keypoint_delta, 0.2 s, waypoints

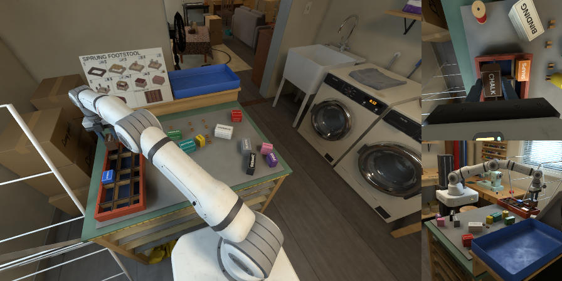R -485 571 551, -1 100 0, 95 0 30, 42. Base. Camera 715, 0 73 68, 100 0 0

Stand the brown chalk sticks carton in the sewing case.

R487507496502500503494501498 B500500500
